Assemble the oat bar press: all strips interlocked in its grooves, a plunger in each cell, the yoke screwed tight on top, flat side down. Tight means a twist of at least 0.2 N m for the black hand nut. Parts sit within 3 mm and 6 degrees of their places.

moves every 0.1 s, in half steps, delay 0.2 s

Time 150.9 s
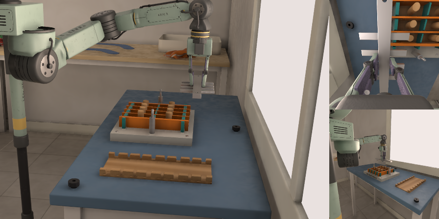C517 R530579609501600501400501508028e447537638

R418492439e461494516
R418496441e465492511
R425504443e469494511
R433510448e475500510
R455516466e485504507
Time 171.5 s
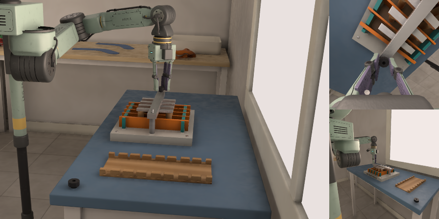C517 R500587615500600499409500458024e418542649

R500500502500618500500e498500500
R500500502500618498500e498500500
R500500500500618498500e500508502
R500500500502620498500e498498500
R500500500500620500500e498498500
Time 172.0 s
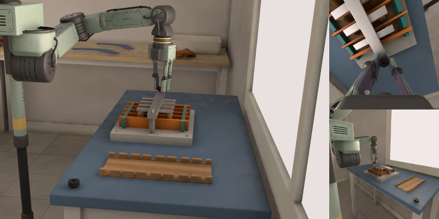C517 R500587616500600499421500561024e418542649

R500500500500616500500e502510502
R500500500500608500500
R500500500500566500500
R500500500500524500500
hold
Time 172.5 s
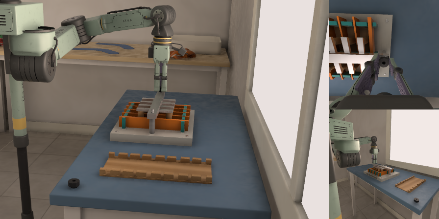C517 R500587616500600500513500599024e419544650

hold
R500500500500498500510
R500500500500500500509
R500500500500500500500e494494501
hold
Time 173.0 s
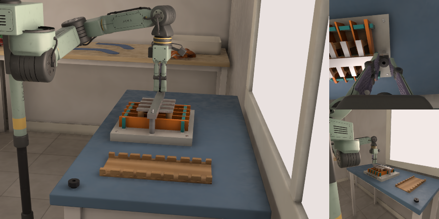C517 R500587616500600500517500599026e419546650

R500500500500492500500
R500500500500452500500
R500500500500408500500e492476497
R500500500500386500500e488466495
R500500500500382500500e489464493
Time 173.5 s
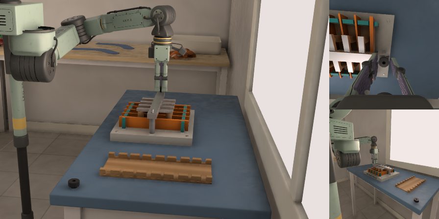C517 R500587616500600500492500600033e419544650

R500500500500384500500
R500498500500384500500e493464491
R500500500500382500500
R498500500500384500500e491462489
R500500500498384500500e493482495
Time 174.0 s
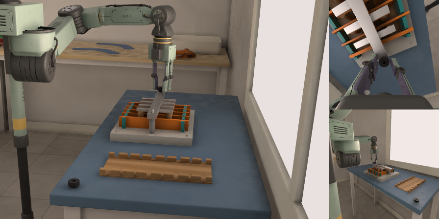C517 R500587616500600500408500539033e416535648

R500498500500382500500
R500500500500384500500e500510504
R500500500500382500500
R500502500500384500500e498500500
R500500500500384500500e500502500
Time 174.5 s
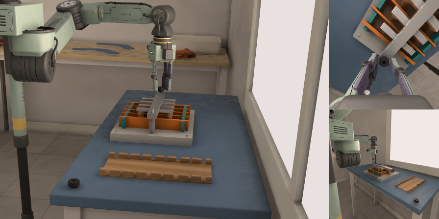C517 R500587616500600500423500436033e415531646

R500500500500384500500
R500500500500382500500e500502502
R500498500500382500500
R500500500498382500500e500504502
R500500500500382500500
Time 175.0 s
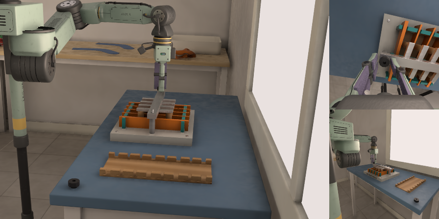C517 R500587616500600500521500402033e415530646

R500500500500384500500e500508502
R500500500500384500500
R500500500500382500500e500504502
R500500500500380500500e500500500
R500500500500384500500
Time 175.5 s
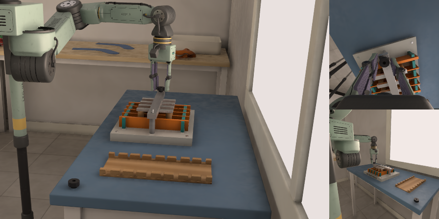C517 R500587616500600500597500475033e415531646

R500500500500382500500e498496498
R500500500500390500484
R500502500500434500500
R500500500500474500500
hold
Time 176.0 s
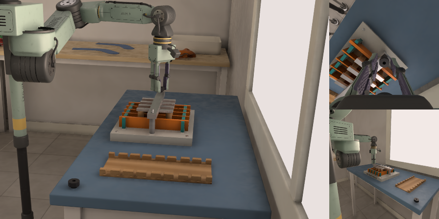C517 R500587616500600500572500570032e415529646

hold
hold
hold
R498500498500500500490
R498500498500508500500
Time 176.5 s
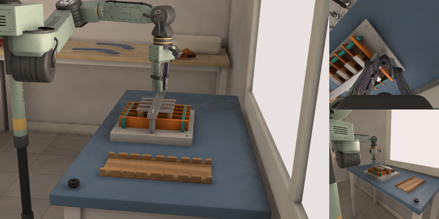C517 R501587616500600500568500573024e415528645

R498500498500550500500
R498500498500594500500
R498500498500614500500e507536511
R498500498500618500500
R498500498500618500500
